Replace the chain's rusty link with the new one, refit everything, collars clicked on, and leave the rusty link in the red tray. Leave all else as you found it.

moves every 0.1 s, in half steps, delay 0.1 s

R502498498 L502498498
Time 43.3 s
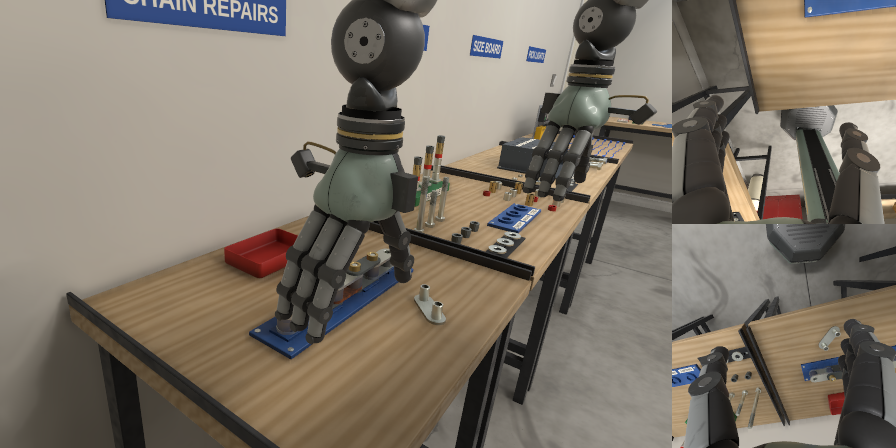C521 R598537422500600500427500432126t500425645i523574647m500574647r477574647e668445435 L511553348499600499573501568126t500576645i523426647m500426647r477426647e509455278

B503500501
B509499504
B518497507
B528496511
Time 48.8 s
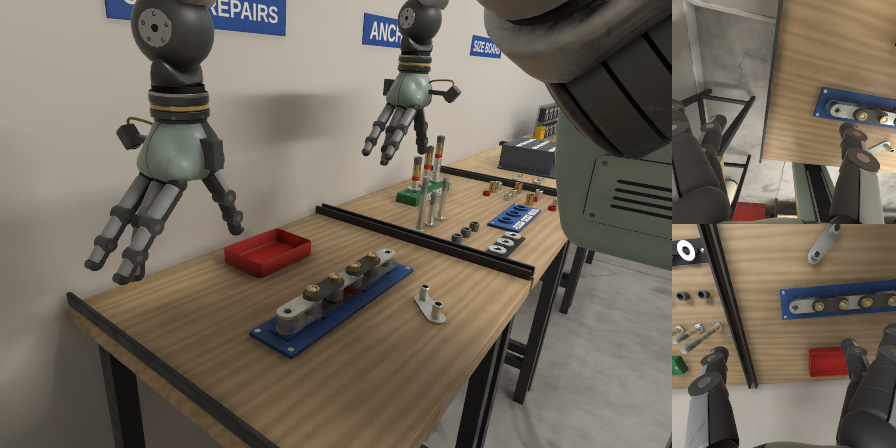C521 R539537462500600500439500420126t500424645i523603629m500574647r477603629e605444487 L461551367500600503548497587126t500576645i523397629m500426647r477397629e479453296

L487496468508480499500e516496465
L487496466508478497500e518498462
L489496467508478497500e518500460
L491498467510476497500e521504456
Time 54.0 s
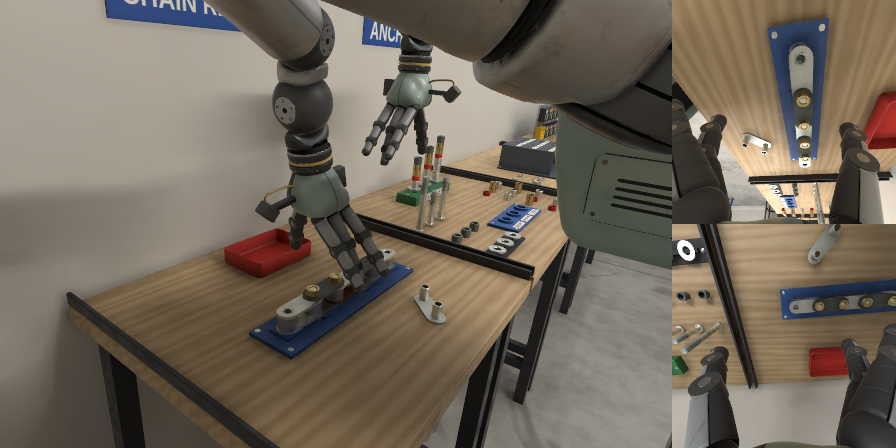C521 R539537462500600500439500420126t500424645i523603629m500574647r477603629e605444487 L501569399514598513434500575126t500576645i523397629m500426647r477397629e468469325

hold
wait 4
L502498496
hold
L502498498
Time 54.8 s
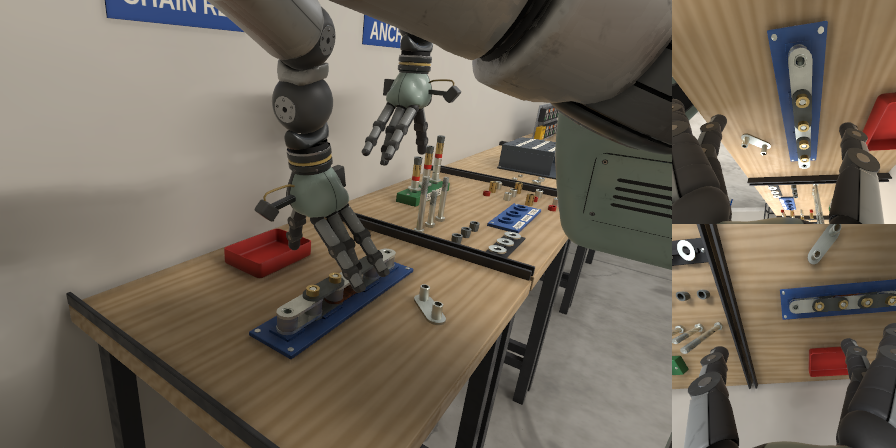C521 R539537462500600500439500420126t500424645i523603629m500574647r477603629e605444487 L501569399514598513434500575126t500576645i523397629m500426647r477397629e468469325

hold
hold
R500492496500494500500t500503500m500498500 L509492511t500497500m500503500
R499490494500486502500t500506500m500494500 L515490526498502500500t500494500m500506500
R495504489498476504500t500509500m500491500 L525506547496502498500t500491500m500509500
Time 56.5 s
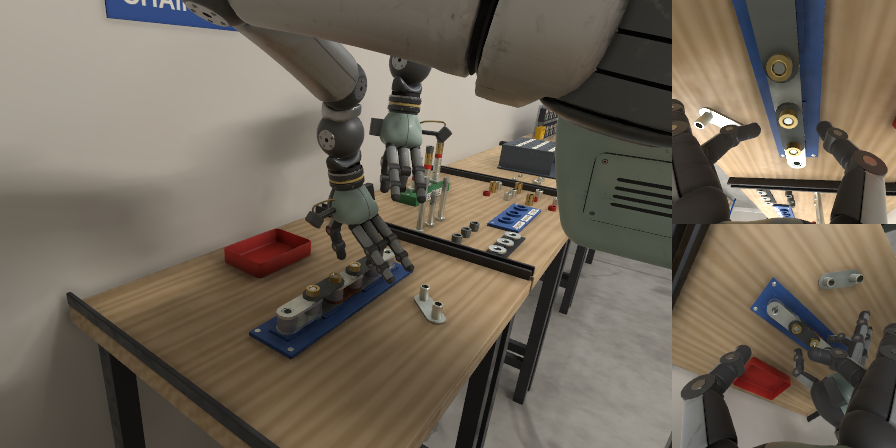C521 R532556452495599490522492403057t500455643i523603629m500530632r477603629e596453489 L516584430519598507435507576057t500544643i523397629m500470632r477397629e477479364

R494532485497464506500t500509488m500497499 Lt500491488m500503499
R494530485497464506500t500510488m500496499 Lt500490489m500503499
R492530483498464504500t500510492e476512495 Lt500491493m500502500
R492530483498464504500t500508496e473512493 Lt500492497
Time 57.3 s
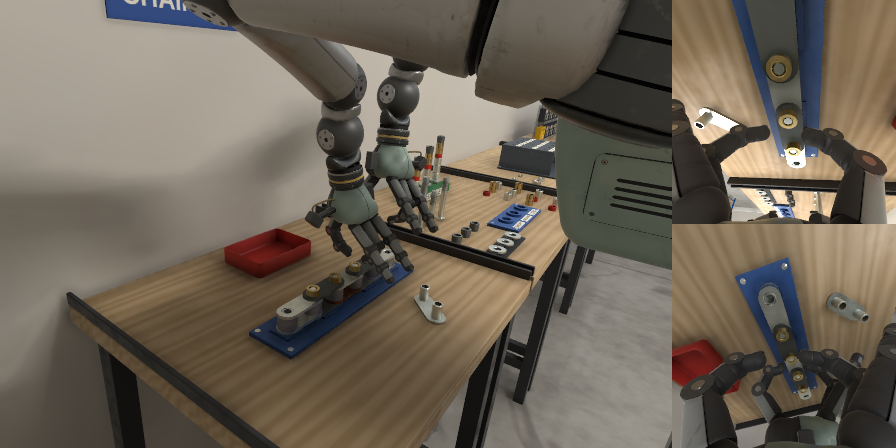C521 R528571446496598483570491429030t500472630i523602630m500520629r477601630e588462490 L516584430519598507435507576030t500528630i523398630m500481629r477398630e477479364

R494530485498464504500i500501499r500501499 Li500499499m500496502r500499499
R492530483497464506500
R492530483497466506500
R495532487498472504500e478530498
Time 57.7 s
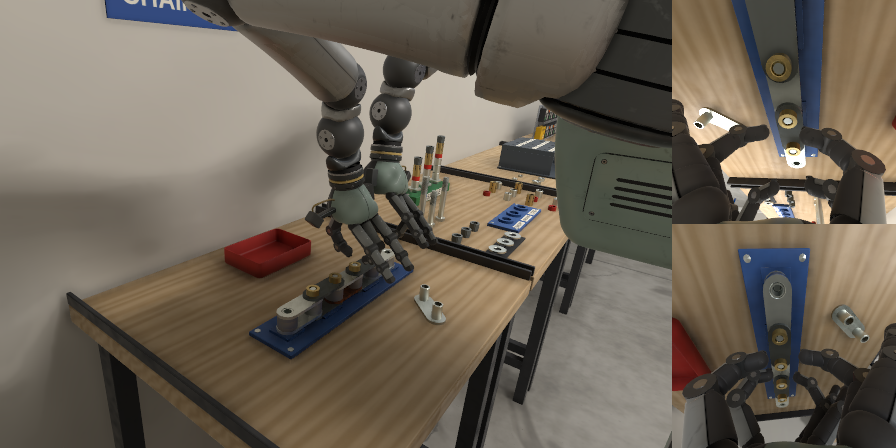C521 R526578443498598480587492451030t500475629i523603629m500523630r477603629e582466489 L516583430519598507435507576031t500525629i523397629m500477631r477397629e477479364

R497528492500482502500e485538504
R498518496500492502500
R502504498500498500500
R502498498
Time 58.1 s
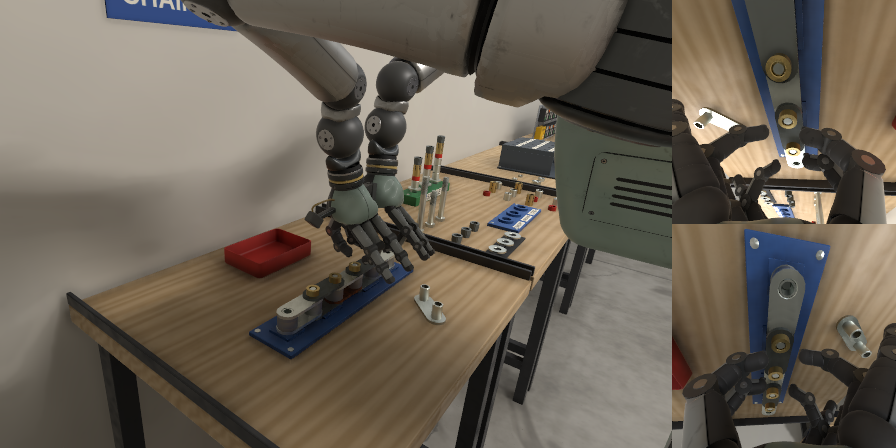C521 R526582442499598479591493459030t500475629i523603629m500523630r477603629e581471490 L516584430519598507435507576031t500525629i523397629m500477631r477397629e477479364

hold
hold
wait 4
R502496496
hold
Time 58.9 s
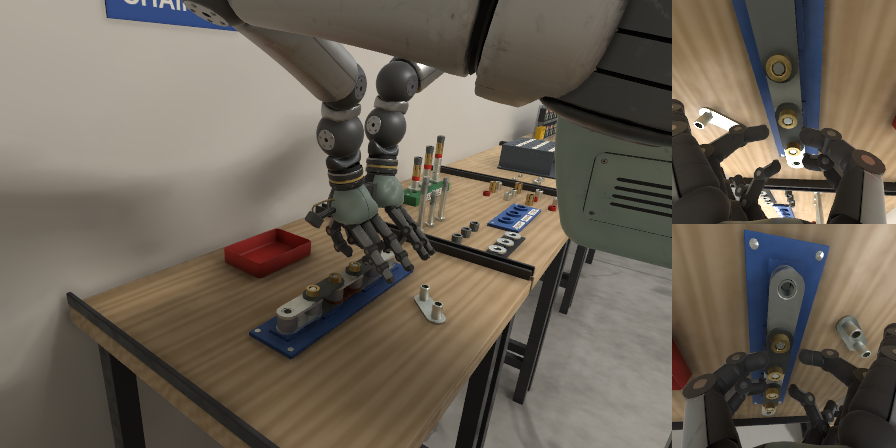C521 R526582442499598479591493459030t500475629i523603629m500523630r477603629e581471489 L516583430519598507435507576031t500525629i523397629m500477631r477397629e477479364

R500498496
hold
hold
R500514500t500502500m500499500 L500514498t500498500m500502500
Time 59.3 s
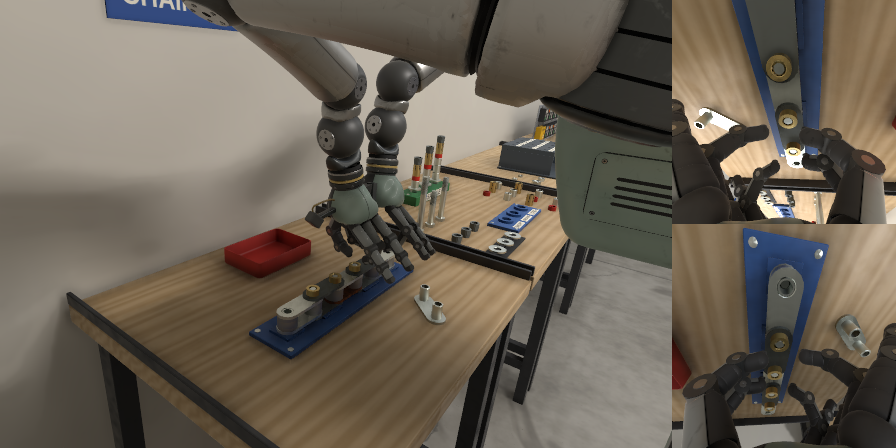C521 R526582442499598479591493459030t500475629i523603629m500523630r477603629e581471489 L516583430519598507435507576031t500525629i523397629m500477631r477397629e477479364

R500526500t500505500m500495500 L498526498502500502500t500495500m500505500
R500522500 L498522498t500495500m500505500
R500510500t500504500m500495500 L498510500t500496500m500505500
R502506498t500503500m500495500 L500504498t500497500m500505500
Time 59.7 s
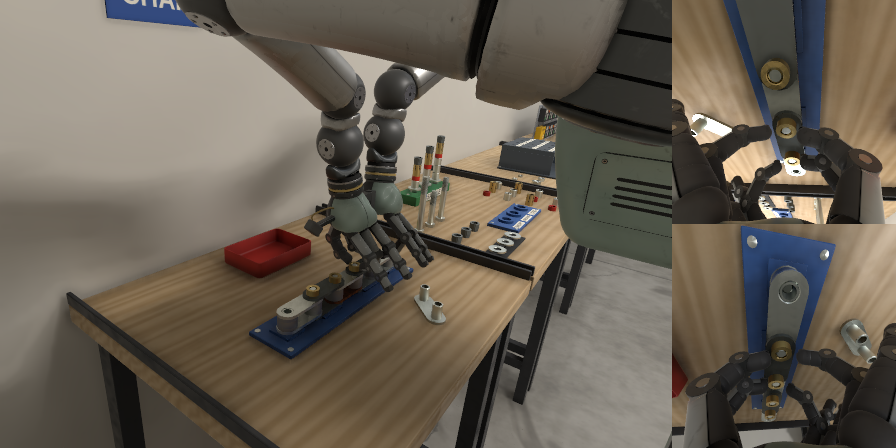C521 R525586442499598479591492459023t500479629i523603629m500519630r477603629e579474489 L515588430518598507435506576023t500521629i523397629m500481631r477397629e477481364

R502504498t500503500m500495500 L502504496t500497500m500505500
R502502498t500498500m500495500 Lt500502500m500501500
R502502498500498500500t500506497i500497502m500488494r500497502 Lt500494496i500503503m500513493r500503503
Rt500514492i500494505m500477484r500494505 L500502498t500485491i500506505m500524483r500506505
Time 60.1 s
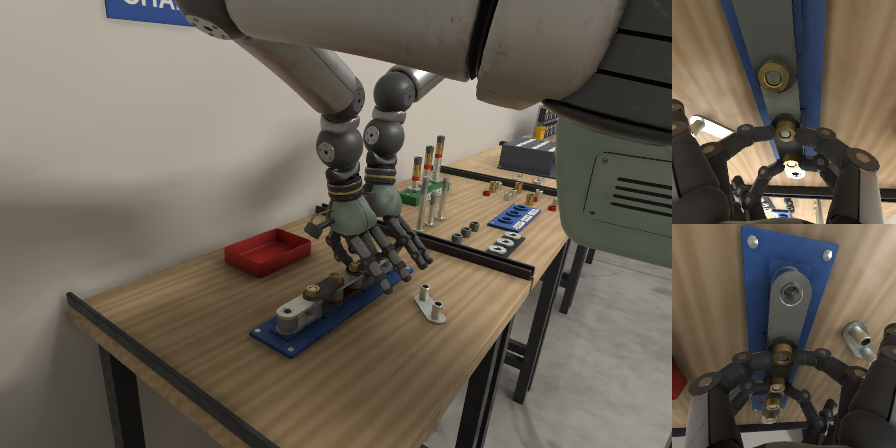C521 R525587442499598480591493459018t500480629i523603629m500515631r477602629e579474489 L515588430518598507435506576019t500521629i523397629m500484631r477397629e477482364

Rt500521487i500494505m500470475r500494505 Lt500479486i500506505m500530475r500506505
R502500498t500520487i500494505m500471476r500494505 Lt500480487i500506505m500529477r500506505
Rt500522487i500494505m500469476r500494505 Lt500478487i500506505m500531476r500506505
Ri500493505r500493505 Li500506505r500506505
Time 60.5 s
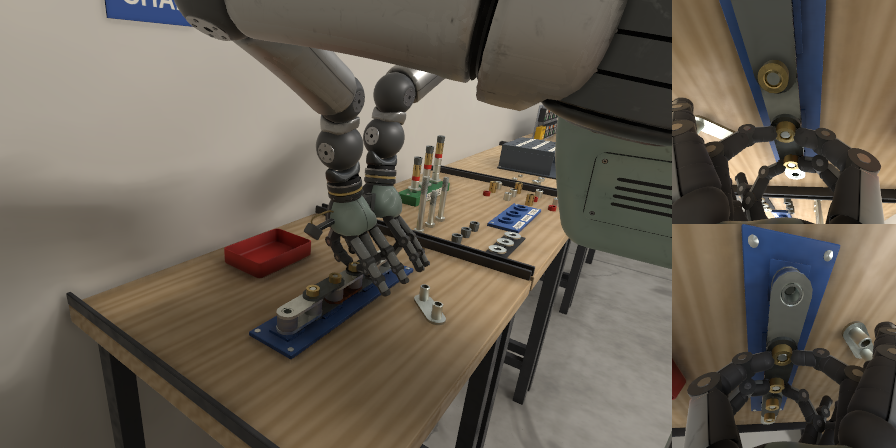C521 R525587442498598480591493459016t500481628i523596635m500515630r477595635e579475489 L515589430518598507435506576016t500519628i523404635m500485630r477404635e477482364

R502500498500500500500i500493504m500468475r500493504 Li500507505r500507505
Ri500493504r500493504
Ri500493504r500493504
Ri500493504m500468474r500493504 L502506496
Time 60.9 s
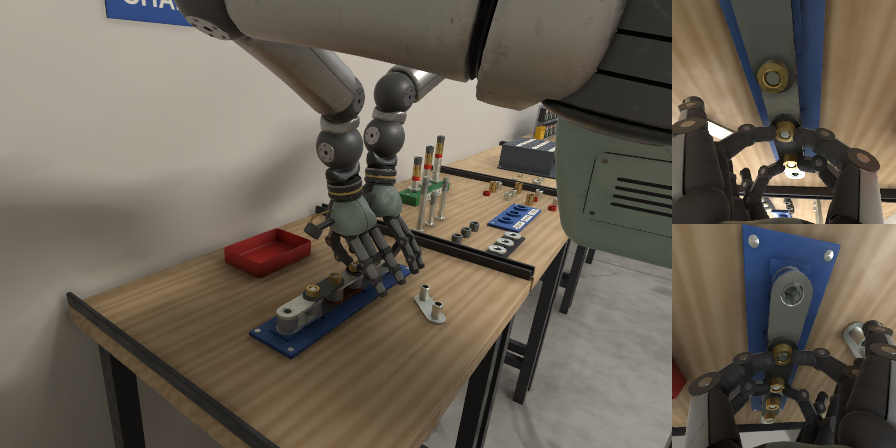C521 R525587442498598480591493459016t500482628i523587640m500515630r477587640e579474489 L515588430517598508435506576016t500518628i523411640m500485630r477411640e477482364

Ri500493504r500493504 L502512496i500502501m500532475r500502501
Ri500494503r500494503 L505518494
R502500498 L505524494
R502494498 Li500503502r500503502
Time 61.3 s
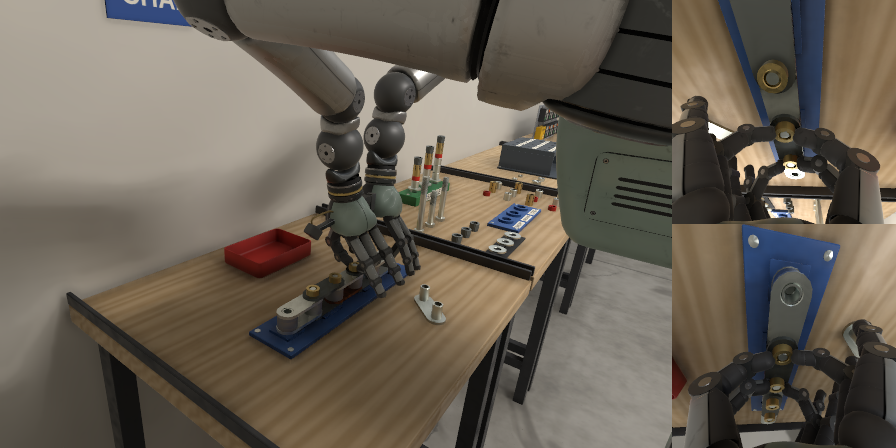C521 R525587442498598480591493459016t500481628i523580644m500515630r477579645e579475489 L515589430517598508435505576016t500518628i523413641m500485629r477413641e477482364

R500488500
R498482500
R498476502 Lt500480488i500501500r500501500
R498472502 Li500499499m500533477r500499499
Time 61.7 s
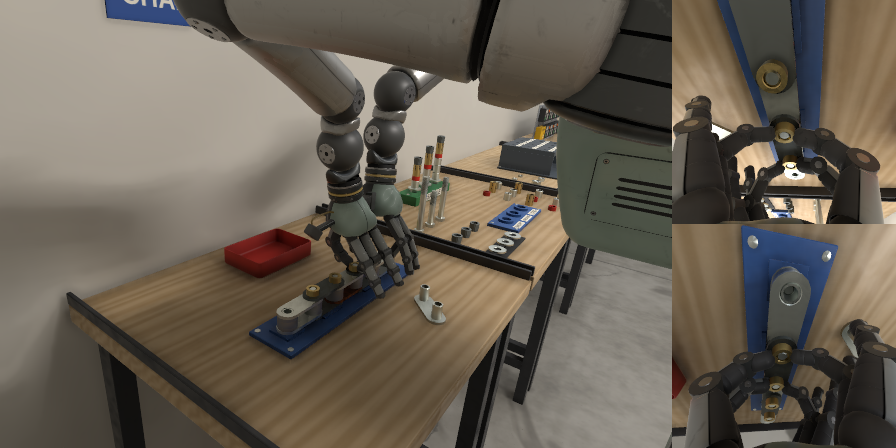C521 R525585442499598479591493459015t500482629i523579645m500514631r477578645e580473490 L515589430517598508435505576017t500518627i523415643m500484629r477415643e477482364

R498482502 Li500500499r500500499
R498490500t500518487i500497501m500471477r500498501 Li500502501r500502501
Rt500515490i500494502m500476482r500495502 Li500504502r500504502
Rt500512493i500494502m500481487r500495502 Li500505502r500505502
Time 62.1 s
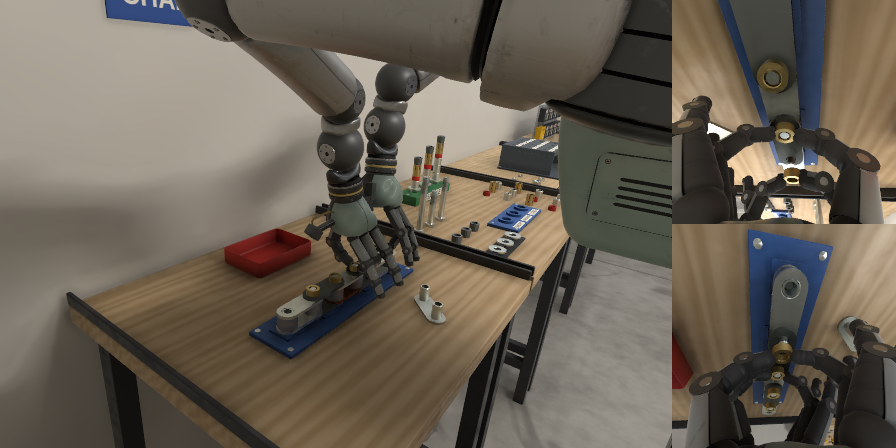C521 R525582443498598480591493459015t500481629i523577645m500514631r477578645e581472490 L515589430517598508435505576017t500518627i523417643m500484629r477417643e477482364

Rt500510494i500498501m500483489r500497501
Ri500501500r500501500
Ri500503499r500502499 Li500502501r500502501
R500500500
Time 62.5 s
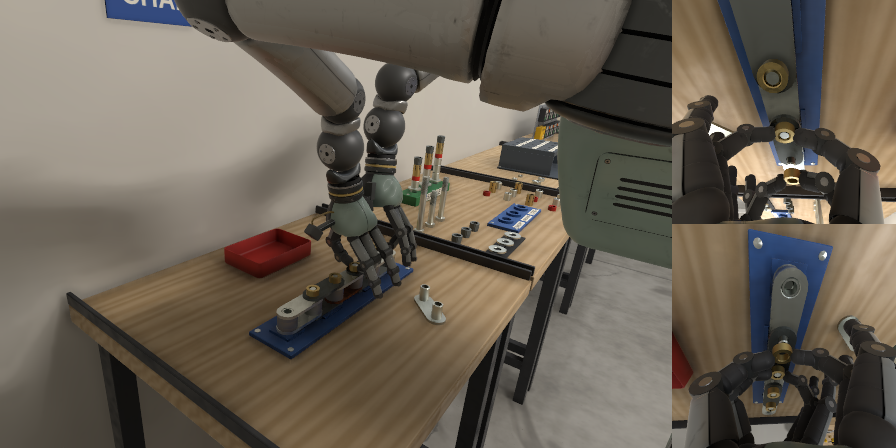C521 R525582443498598480591493459015t500481629i523574646m500514631r477575647e581472489 L515589430517598508435505576017t500518627i523421645m500484629r477421645e477482364

R500500502
Ri500502499r500502499
R500500500
hold
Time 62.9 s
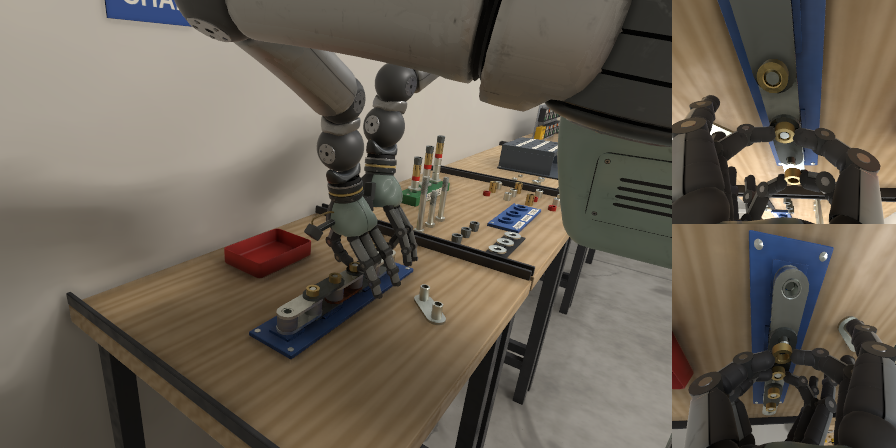C521 R525582443498598480591493459015t500481629i523577645m500514631r477577645e581472490 L515589430517598508435505576017t500518627i523423645m500484629r477423645e477482364

hold
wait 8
R492500483
R487504470
R490516477
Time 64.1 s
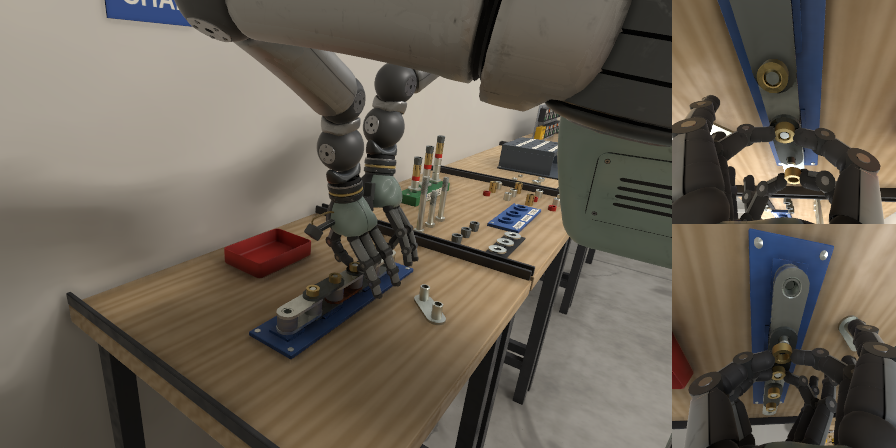C521 R524582441498598479591493460015t500481629i523577645m500514631r477577645e578473488 L515589430517598508435505576017t500518627i523423645m500484629r477423645e477482364

R495526491 L503520494
R500532498 L503508494
R504532498 L500496496
R506522497m500481488 L500490498
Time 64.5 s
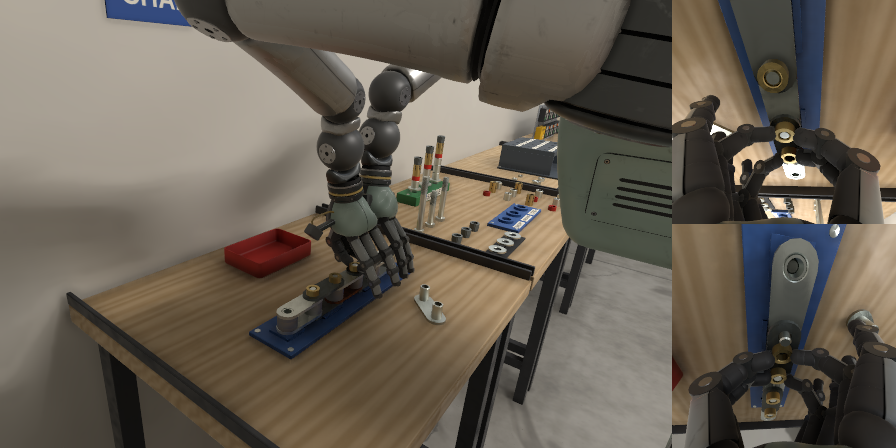C521 R522587439498598479591493459016t500482627i523577645m500515630r477577645e576476488 L516589430517598508435505576016t500519628i523423645m500485630r477423645e477482364

Rt500512495m500477487 L498486500
R508518497t500514494m500475485 L498482500t500478485m500531474
Rt500516492m500472482 L498476502
Rt500518491m500470479 L496474502t500478483m500531472
